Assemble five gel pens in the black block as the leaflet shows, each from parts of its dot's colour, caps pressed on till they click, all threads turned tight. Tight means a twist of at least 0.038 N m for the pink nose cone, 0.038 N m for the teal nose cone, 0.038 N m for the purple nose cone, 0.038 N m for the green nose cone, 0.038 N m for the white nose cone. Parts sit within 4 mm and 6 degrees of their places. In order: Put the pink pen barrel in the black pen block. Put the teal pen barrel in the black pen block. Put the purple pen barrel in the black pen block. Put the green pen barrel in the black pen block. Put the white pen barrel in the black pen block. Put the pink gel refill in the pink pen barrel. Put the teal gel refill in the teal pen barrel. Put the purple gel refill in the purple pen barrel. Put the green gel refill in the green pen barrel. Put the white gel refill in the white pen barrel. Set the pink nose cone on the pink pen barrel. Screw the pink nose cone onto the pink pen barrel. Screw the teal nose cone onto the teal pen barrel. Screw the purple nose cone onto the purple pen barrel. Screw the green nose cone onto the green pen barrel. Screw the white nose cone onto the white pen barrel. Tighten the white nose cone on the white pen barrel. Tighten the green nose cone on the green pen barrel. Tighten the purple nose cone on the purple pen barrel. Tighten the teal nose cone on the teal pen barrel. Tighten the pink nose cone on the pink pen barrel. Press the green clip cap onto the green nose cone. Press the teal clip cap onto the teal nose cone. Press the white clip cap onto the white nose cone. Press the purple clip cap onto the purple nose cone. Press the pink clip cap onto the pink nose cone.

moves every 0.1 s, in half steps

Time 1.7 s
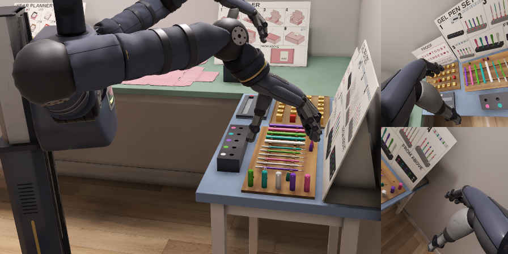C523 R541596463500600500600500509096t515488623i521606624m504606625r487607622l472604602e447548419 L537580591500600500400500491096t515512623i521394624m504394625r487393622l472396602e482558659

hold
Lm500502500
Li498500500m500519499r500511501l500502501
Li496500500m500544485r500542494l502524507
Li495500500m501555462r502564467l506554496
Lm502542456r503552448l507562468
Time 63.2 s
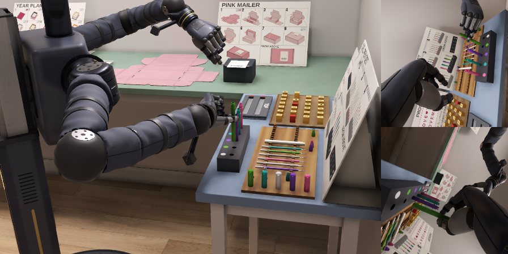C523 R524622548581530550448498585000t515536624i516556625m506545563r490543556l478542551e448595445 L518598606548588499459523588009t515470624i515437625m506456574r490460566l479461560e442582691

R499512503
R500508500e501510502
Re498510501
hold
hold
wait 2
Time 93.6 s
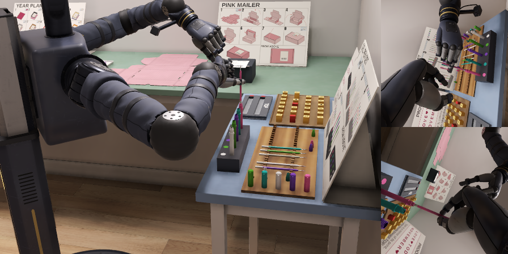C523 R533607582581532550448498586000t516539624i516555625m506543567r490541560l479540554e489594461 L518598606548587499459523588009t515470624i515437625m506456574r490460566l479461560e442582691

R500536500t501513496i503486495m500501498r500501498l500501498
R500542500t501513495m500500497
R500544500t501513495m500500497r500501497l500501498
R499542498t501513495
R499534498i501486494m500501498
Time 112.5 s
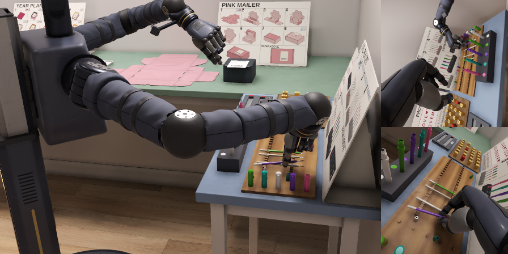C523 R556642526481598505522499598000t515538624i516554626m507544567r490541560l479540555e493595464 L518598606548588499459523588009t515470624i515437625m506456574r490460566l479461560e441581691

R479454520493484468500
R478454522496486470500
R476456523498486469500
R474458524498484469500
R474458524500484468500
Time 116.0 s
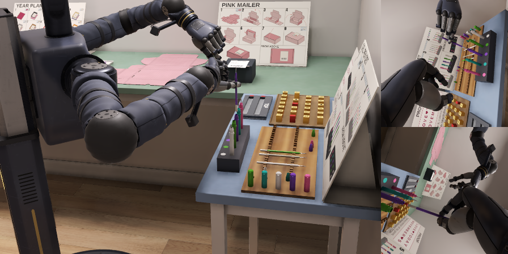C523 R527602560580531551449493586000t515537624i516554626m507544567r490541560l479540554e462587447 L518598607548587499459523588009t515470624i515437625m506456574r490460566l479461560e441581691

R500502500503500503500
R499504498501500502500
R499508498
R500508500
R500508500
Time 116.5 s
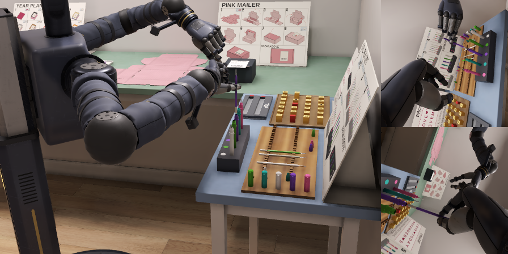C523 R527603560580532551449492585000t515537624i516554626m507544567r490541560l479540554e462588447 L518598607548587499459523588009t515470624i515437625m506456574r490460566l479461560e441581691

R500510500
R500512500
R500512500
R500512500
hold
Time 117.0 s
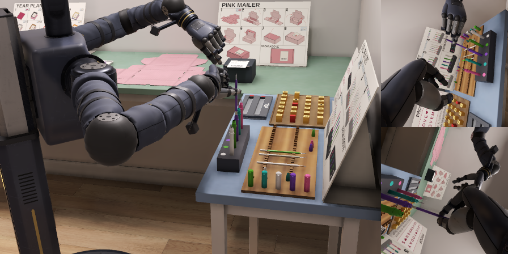C523 R527607560580532551449492585000t515537624i516554626m507544567r490541560l479540554e462588447 L518598607548587499459523588009t515470624i515437625m506456574r490460566l479461560e441581691

hold
R498512501
R498528501t501510497i502489496
R500536500t502515495i503485494m500500498r500501499l500500499
R500542500t502516495i503484494m500500497r500501498l500501498
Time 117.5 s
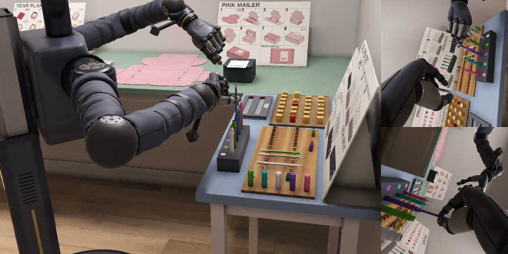C523 R527613560580532551449492585000t515538624i517553626m507544566r490542559l479541554e462590447 L518598607548587499459523588009t515470624i515437625m506456574r490460566l479461560e441581691

R500544500i502485494r500501497
R500542500m500501498l500501498
R500534500m500501498r499501498
R500522500t502511496i502488496m500500499
R500510500t501504499i501496499m500499500r500500501
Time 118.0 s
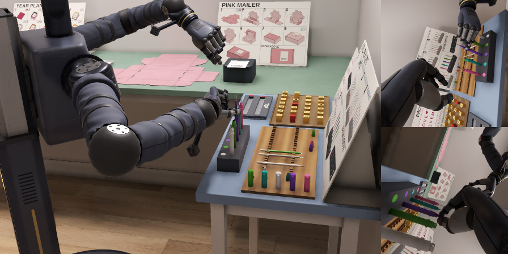C523 R527622560580531551449492585000t515538624i516553626m507545563r490543556l478542552e462594447 L518598607548587499459523588009t515470624i515437625m506456574r490460566l479461560e441581691

Rt500499500i500501500m500499501l500500501
Rt500498500i500502500
Rt500497500i499503500
Rt500496500i499504500
Rt500495500i499506499m500501503r500500502l500500501
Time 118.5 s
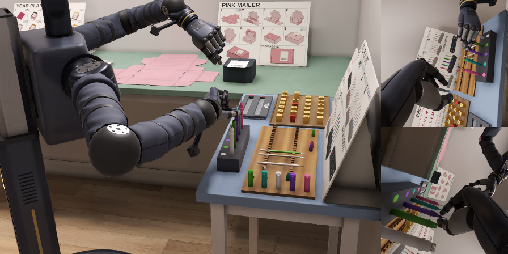C523 R527622560580532551449492585002t515534625i516557626m507544564r490543558l478542553e462594447 L518598607548587499459523588009t515470624i515437625m506456574r490460566l479461560e441581691

Rt500498500m500500504r500497504l501497503
Ri500503500r500497504l501499503
Ri500501500m500498505r500499503l500499502
Rr500500502l500500502
R501498497496504506500m500499504r500500502
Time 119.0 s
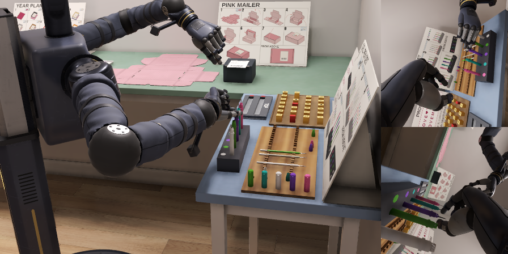C523 R527622560580532550449492586004t515532625i516561625m507543571r490540563l478540556e462594447 L518598606548587499459523588009t515470624i515437625m506456574r490460566l479461560e441581691

R500494500493506509500r500500502l500500502
R499494503493506511500m499500502r500500502
R500492500493506511500m499501502r500500502l500500502
R499488503494506513500e510456505
R501482504493508515500l501499502e513456508
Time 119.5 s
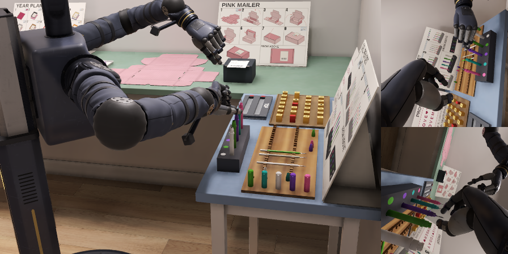C523 R527620560579544543455493589004t515533625i516561625m506543574r490540566l478540559e466582449 L518598606548587499459523588009t515470624i515437625m506456574r490460566l479461560e441581691

R503476503491510518500e514468510
R509476501490512520500e515492507
R524482496489514523500e523514507
R537494491488516527500
R543506489489516529500
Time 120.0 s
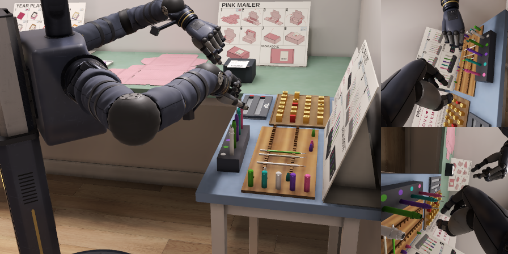C523 R533617558571565528468494595004t515533625i516561625m506544574r490540566l479539560e472581451 L518598607548587499459523588009t515470624i515437625m506456574r490460566l479461560e441581691

R541512490489516529500
R537516491489516529500
R537520491491516529500
R537522491492516530500
R537524491493516530500
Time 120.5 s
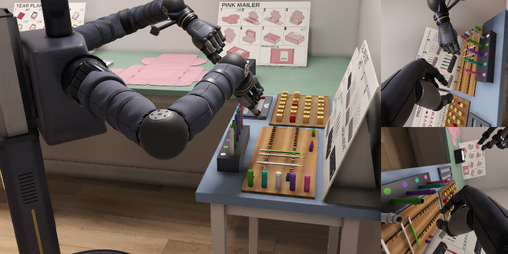C523 R543623555552585512484496599004t515533625i516561625m506544574r490540566l479539560e485592457 L518598607548587499459523588009t515470624i515437625m506456574r490460566l479461560e441581691

R537524491493516530500
R535524492493516530500
R536524494495514529500
R535526492498514530500
R537526491498514530500
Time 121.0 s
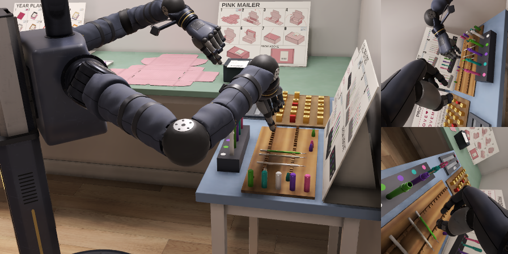C523 R552631552526597502499498600004t515533625i516561625m506544574r490540566l479539560e495600466 L518598607548587499459523588009t515470624i515437625m506456574r490460566l479461560e441581691

R537528489498516530500
R535528490500516530500
R535528490500514530500
R535528492502514531500
R533528493502514531500
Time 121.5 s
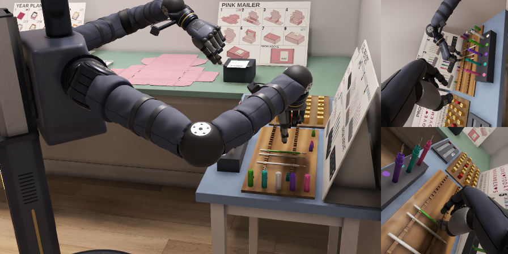C523 R561639550496600502514499599004t515533625i516561625m506544574r490540566l479539560e502606475 L518598607548587499459523588009t515470624i515437625m506456574r490460566l479461560e441581691

R527526493504514530500
R521522493504516530500
R514516493506516530500
R508510497507512525500
R504504499503506514500
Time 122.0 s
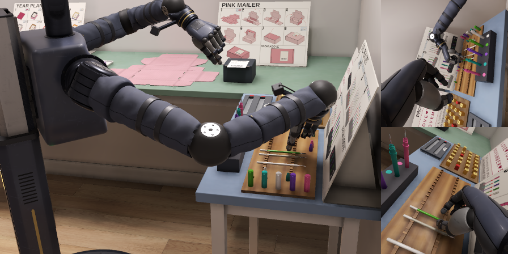C523 R564643549470595509526500596004t515533625i516561625m506544574r490540566l479539560e507610483 L518598607548587499459523588009t515470624i515437625m506456574r490460566l479461560e441581691

hold
hold
R499508503499502498500
R499516503e496500495
R500520500e497500497
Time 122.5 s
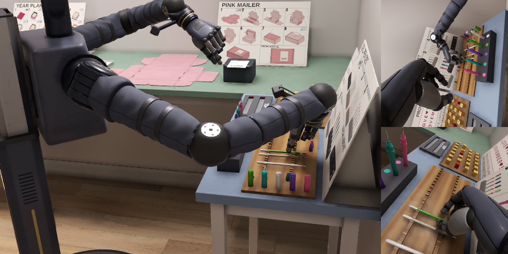C523 R564645549470595508527500596004t515533625i516561625m506544574r490540566l479539560e507610483 L518598607548587499459523588009t515470624i515437625m506456574r490460566l479461560e441581691

R500520500e497504499
R499516498e497504499 L500500500
R499510498
hold
hold
R500500500t500505500i500496500
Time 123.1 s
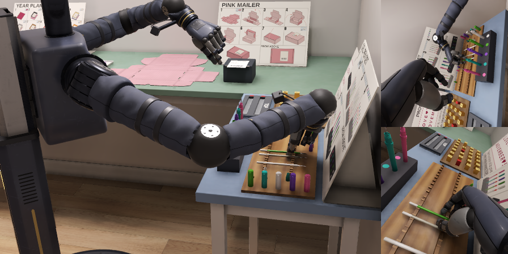C523 R564649549470595508527500596004t515533625i516561625m506544574r490540566l479539560e506611483 L518598607548587499459523588009t515470624i515437625m506456574r490460566l479461560e441581691

hold
Rt500506500i500495500
Rt500505500i501495500
Rt500505500i501495500
R499500503t500502499i500498499
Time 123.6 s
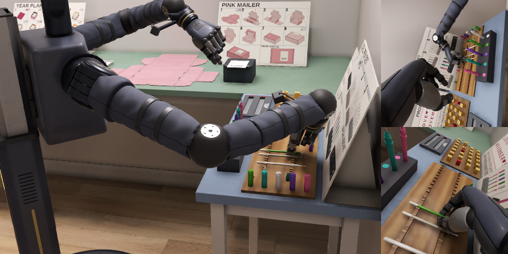C523 R564649549470595508527500596000t515538625i516556626m506544574r490540566l479539560e506611483 L518598606548587499459523588009t515470624i515437625m506456574r490460566l479461560e441581691

Rt501506498i501495498m500500498r500500498l500500498
Rt501506497m500500497r500500497
Rt501508498i501494499l501500497
Rm500500497r500500497l501500497
Rm500500497
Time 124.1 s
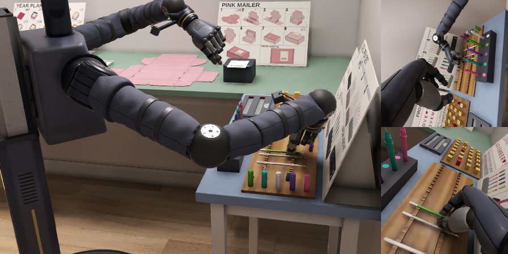C523 R564649549470595508527500596000t515539625i516555626m506544571r490540563l479539557e506611483 L518598606548587499459523588009t515470624i515437625m506456574r490460566l479461560e441581691

Ri501494498m500500497r500501498l500501498
hold
R500498500
R500492500
R498484501499498498500
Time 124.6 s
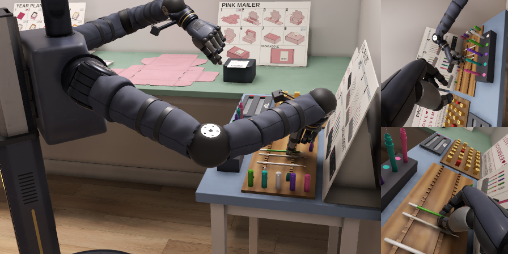C523 R564648549471595508527500596000t515539625i516555626m506544568r491541561l479540555e506610483 L518598606548588499459523588009t515470624i515437625m506456574r490460566l479461560e441581691

R494474502497494486500
R488464502493488475500
R478458499491486469500
R475456500493484468500
R473456501496484470500
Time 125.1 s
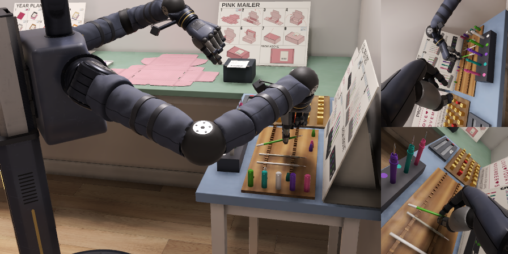C523 R560637549495600501515500599000t515539625i516555626m506544568r491541561l479540555e503606476 L518598606548587499459523588009t515470624i515437625m506456574r490460566l479461560e441581691

R473456501498484469500m500500499r499501499l500500499
R470458500498486469500
R468458500498486471500
R468458500500484470500
R468460500502484470500
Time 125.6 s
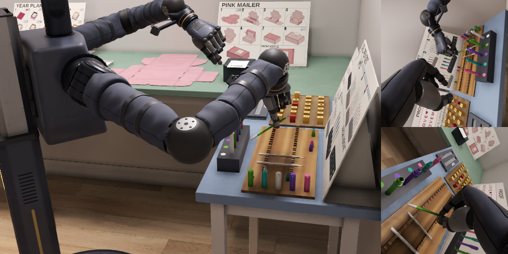C523 R553625549525597501501499600000t515539625i516555626m506544567r490542560l478540554e496600467 L518598607548588499459523588009t515470624i515437625m506456574r490460566l479461560e441581691

R466462501502484470500
R466464499502484470500
R466464499504484469500
R466462499504484469500
R464466500505484471500
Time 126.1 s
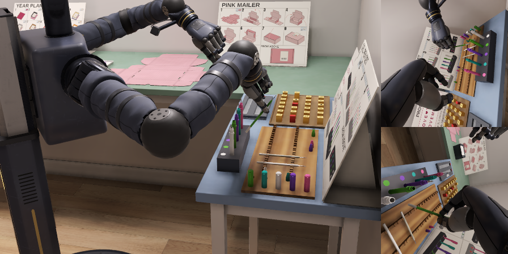C523 R545615549552585509485498599000t515539625i516555626m506544567r490542560l478540554e485591458 L518598606548588499459523588009t515470624i515437625m506456574r490460566l479461560e441581691

R464466500507484470500
R463466498508484470500
R463468498509484471500e438456475
R463470498511484471500e435464478
R463470498511484471500
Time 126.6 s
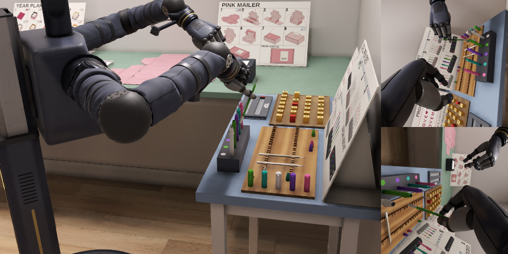C523 R535605549571566525469497595000t515539625i516555626m506544567r490542560l478540554e469579450 L518598607548588499459523588009t515470624i515437625m506456574r490460566l479461560e441581691

R461472497512484473500
R461474497514484472500
R463480498514484472500
R467486497514484472500
R476494498514484472500
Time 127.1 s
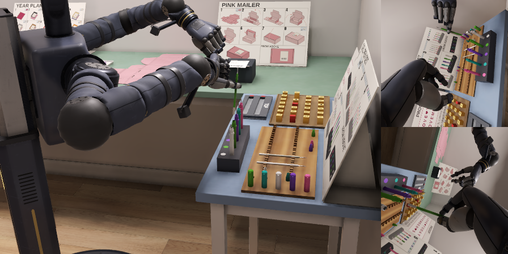C523 R526599549580541543455495589000t515539625i516555626m506544567r490542560l478540554e452579446 L518598606548587499459523588009t515470624i515437625m506456574r490460566l479461560e441581691

R485504499514484474500
R494510500509488484500
R498514501
R501514502
R500510500t502507498
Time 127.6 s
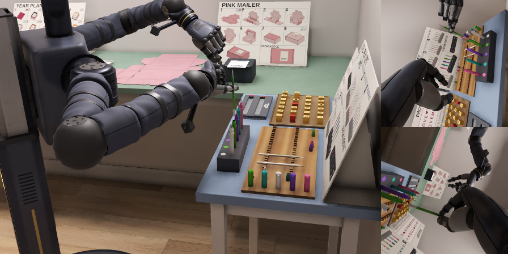C523 R524601549581530551448495585000t515539625i516555626m506544567r490542560l478540554e448588445 L518598607548587499459523588009t515470624i515437625m506456574r490460566l479461560e441581691

R500506500
hold
R500500500
hold
R499500498
R499502498
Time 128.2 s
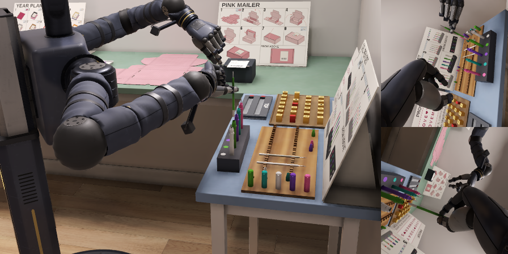C523 R524601549581530551448495585000t515539625i516555626m506544567r490542560l478540554e448589445 L518598607548587499459523588009t515470624i515437625m506456574r490460566l479461560e441581691

R501504497
R501504497498502501500
R499504498
R498506501
R499510503
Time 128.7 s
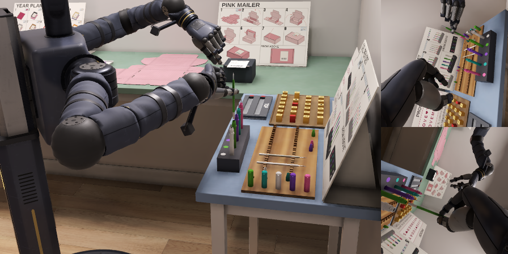C523 R524603548581531550449495586000t515539625i516555626m506544567r490542560l478540554e448588445 L518598607548587499459523588009t515470624i515437625m506456574r490460566l479461560e441581691

R501510502
R500510500
R500512500
R500514500
hold
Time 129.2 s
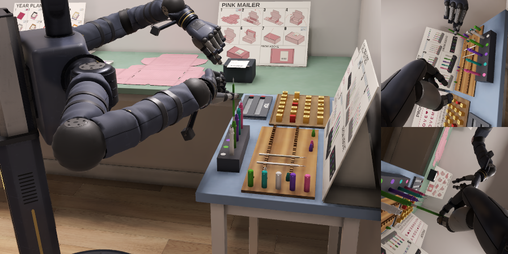C523 R524606549581531550449495586000t515539625i516555626m506544567r490542560l478540554e448589445 L518598606548587499459523588009t515470624i515437625m506456574r490460566l479461560e441581691

hold
hold
R500514500t502509497i501492497
R500528500t502514495i502487495m500500499r500500499l500501499
R500536500t502516494i502485494m500501498r500501498
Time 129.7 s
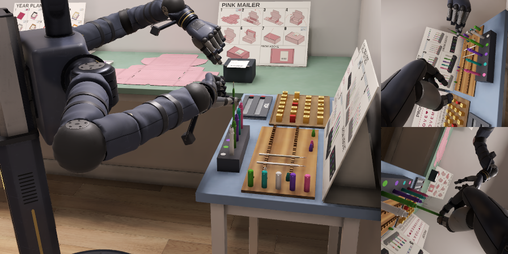C523 R525609549581531550449495586000t516539625i516555626m506544567r490542560l478540554e448590445 L518598607548587499459523588009t515470624i515437625m506456574r490460566l479461560e441581691

R499542498t502516494m501500497r500501497l500501498e496526499
R499544498e496536501
R500542500i503484494m500501497r500501498l500501498
R500532500
R498522501500498500500t502512496i502488496m500501499
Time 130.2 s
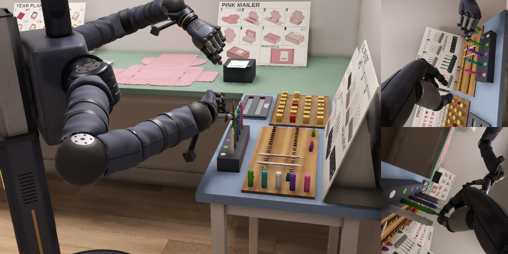C523 R525620549581531550449495586000t516540625i516555626m507545563r490543557l478542551e448597445 L518598606548587499459523588009t515470624i515437625m506456574r490460566l479461560e441581691

R498512501t500504499i500496499m500499501l500500501
Rt500499500i499501500r500499501l500499501
Rt500498500i500502500m500499501
Rt500497500i499503500
Rt500496500i499504500
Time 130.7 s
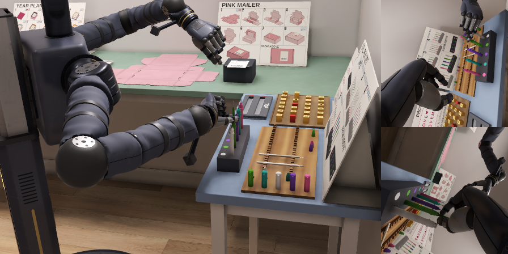C523 R524622549581531550448495586000t515538625i516557626m507544564r490542557l478541552e448598445 L518598606548587499459523588009t515470624i515437625m506456574r490460566l479461560e441581691

Rt500495499i499504499m500500502r500500503l501500501
Rm500497504r500499504l502497503
Rt500498500m500499507l501498505
Rm500501505r500497504
R500498500498502501500i500499500m500500504r500498503l500500503
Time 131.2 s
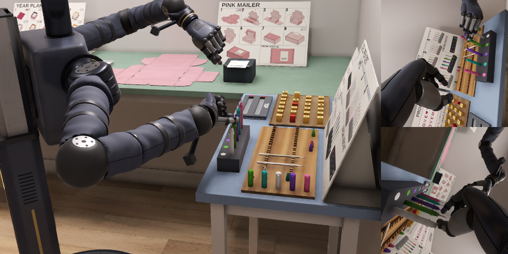C523 R524622549581531550448495586004t515533624i515561625m507543570r490541562l479539556e448598445 L518598606548587499459523588009t515470624i515437625m506456574r490460566l479461560e441581691

R500490500493508511500i500499500m500500502r500499503l500501503
R501480502487514524500m500500502l501500502e521428499 L499500498e500498500
R499468504485516529500m499501502e527422505 L497500491
R502456506486516528500r500501501e529430509 L493500479
R509450501488516527500r500501501e529452509 L489498462
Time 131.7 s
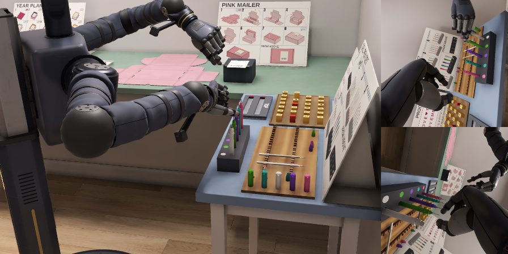C523 R525616549578551536459497591004t515533625i515561625m506543574r490540565l479539559e453582446 L517598604548588499459523588009t515470624i515437625m506456574r490460566l479461560e442581690

R517450494489516529500e536478511 L485498444
R531468485489516529500r500500501e542494511 L483500432
R542488481489518529500 L481500428
R544506480492518530500 L481500428
R542520481493516530500 L480500431
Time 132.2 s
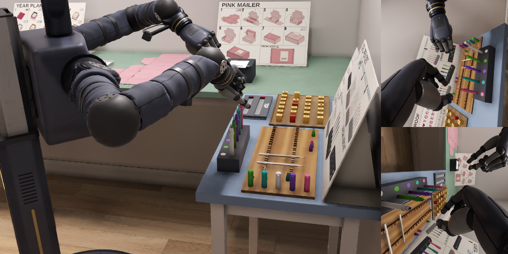C523 R533611544564574518475497597004t515533625i516561625m506544574r490540566l479539559e465580448 L512598586548588499459523588009t515470624i515437625m506456574r490460566l479461560e451577681

R540526482493516530500 L482498436
R538530482492516530500 L486498448
R536532483493516530500 L490500465
R536534483496516531500 L495500480
R537534485496516531500 L497500491
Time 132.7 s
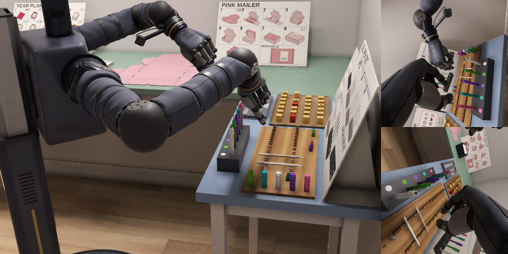C523 R543620539541591506491498600004t515533625i516561625m506544574r490540566l479539559e477586453 L509598574548587499459523588009t515470624i515437625m506456574r490460566l479461560e457574673

R535536486496516531500
R535538484498516530500
R535536484500514530500
R533538484500514530500
R533540484500516530500
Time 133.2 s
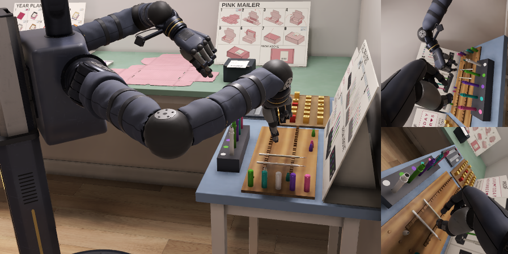C523 R551631534513599501506499600004t515533625i516561625m506544574r490540566l479539559e488593459 L509598573549587499459523588009t515470624i515437625m506456574r490460566l479461560e457574672

R533540484502516531500
R531540487502516531500
R526536489504514530500
R521530493504514530500
R516522492506516530500
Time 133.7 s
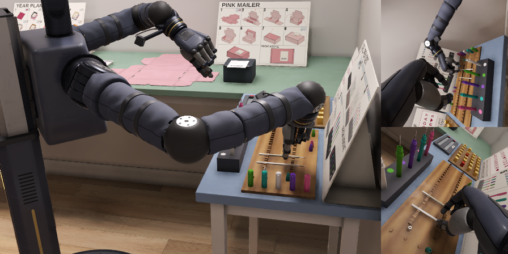C523 R558641531483598504520500598004t515533625i516561625m506544574r490540566l479539559e496600467 L509598573548587499459523588009t515470624i515437625m506456574r490460566l479461560e457574672

R511512496507514527500
R504506499503508516500
hold
hold
R500508500
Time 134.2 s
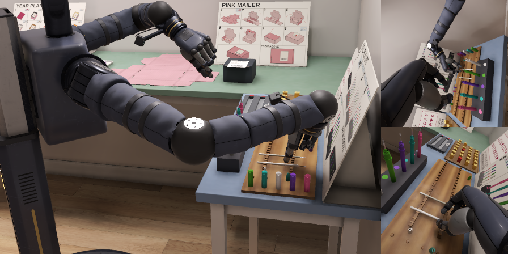C523 R559643531470595509527500596004t515533625i516561625m506544574r490540566l479539559e498602470 L509598573548587499459523588009t515470624i515437625m506456574r490460566l479461560e457574672

R500518500498500501500
R500524500
R500522500
R500516500
R500508500
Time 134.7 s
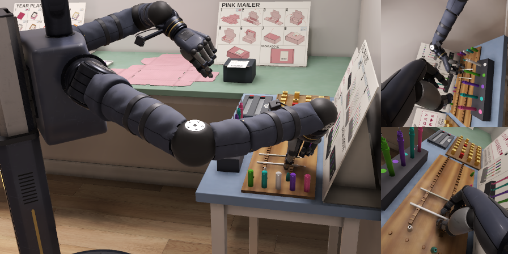C523 R559648531470595508527500596004t515533625i516561625m506544574r490540566l479539559e499603470 L509598573548587499459523588009t515470624i515437625m506456574r490460566l479461560e457574672

R500504500
hold
hold
Rt500505500i501496500
Rt500506500
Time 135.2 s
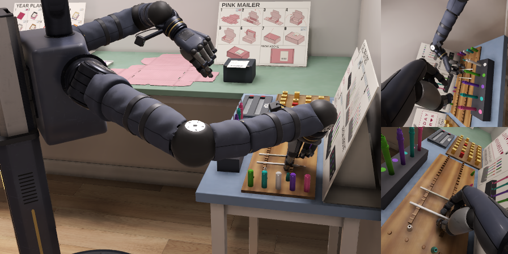C523 R559649531470595508527500596001t515535625i516559625m506544574r490540566l479539559e499603470 L509598573548587499459523588009t515470624i515437625m506456574r490460566l479461560e457574672

Rt500506500i501495500
Rt500506500i500495500
Rt500502500i500495500
Rt500504499i500497499
Rt501506497i501495497m501500498r500500498l500501498
